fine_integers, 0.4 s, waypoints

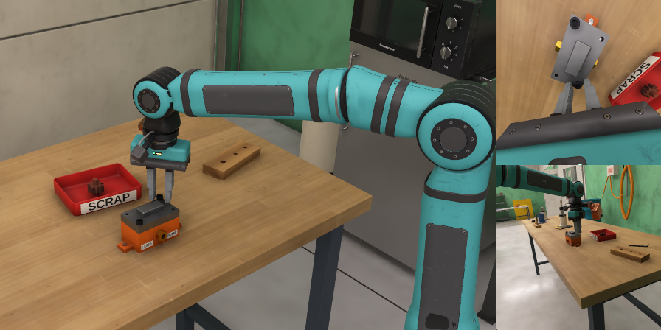R 654 6 77, 0 0 -100, 96 28 0, 22. Camera 3 1091 850, 34 -81 -48, -90 -42 6
65359,583,7701,18820,25138,38,2151

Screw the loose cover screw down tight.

65044,2224,7523,18818,25134,42,1351
